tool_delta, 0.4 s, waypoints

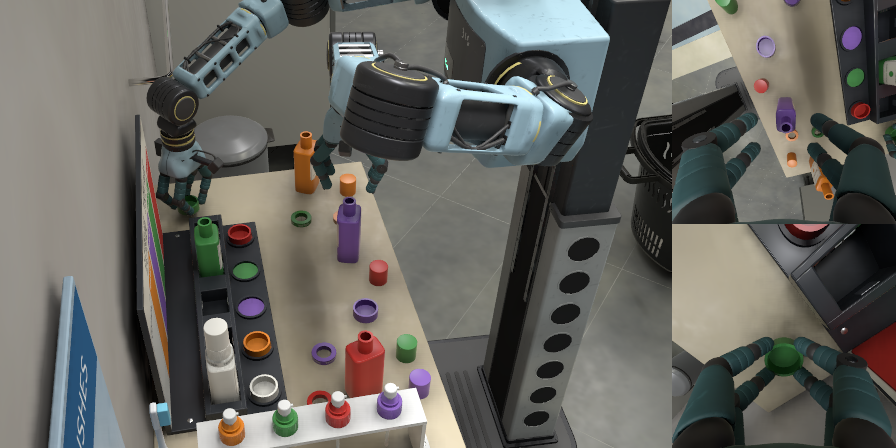R -280 957 1161, -1 100 0, -48 -1 -88, 19, tips 19 -18 130, 19 18 130, -19 18 130, -19 -18 131. L 24 789 1018, 0 100 0, -99 0 13, 54, tips 19 35 130, 19 -35 131, -19 -35 131, -19 35 131. Base. Camera 1789, 0 66 75, 100 0 0

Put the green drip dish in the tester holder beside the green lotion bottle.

R609464462500500468485t500506498i500488496m500488496r500512496 L499500500500500500501t500500500i500500500m500500500r500500500 B500500500
